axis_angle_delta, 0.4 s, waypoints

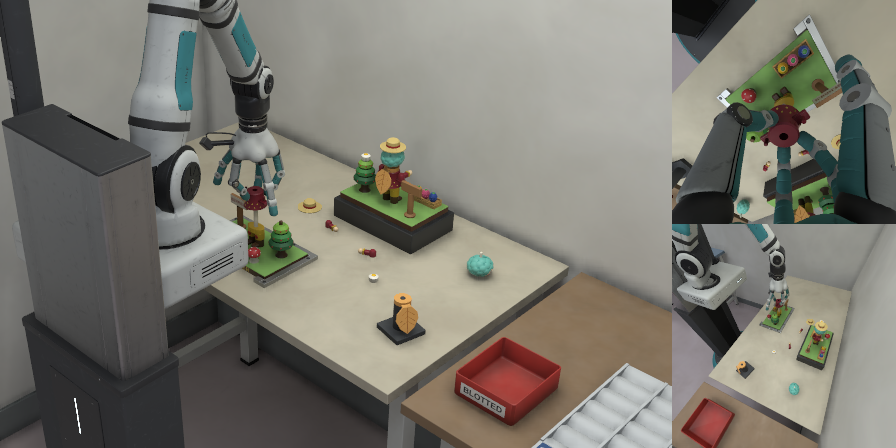R 417 148 149, 0 1 -100, 100 -4 0, 33, tips 0 -25 146, 90 -29 145, 14 20 146, -14 20 146, -93 -30 144. Base. Camera -848 -1222 1176, 64 57 -51, 67 -74 2

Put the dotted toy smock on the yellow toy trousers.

position: 0.0 0.0 -1.0; gripper: 1.8; thumb: 0.0 0.8 -0.3; index: 0.0 0.0 0.0; middle: -0.4 -0.6 -0.3; ring: 0.4 -0.6 -0.3; little: 0.0 0.0 0.0
base: 0.0 0.0 0.0
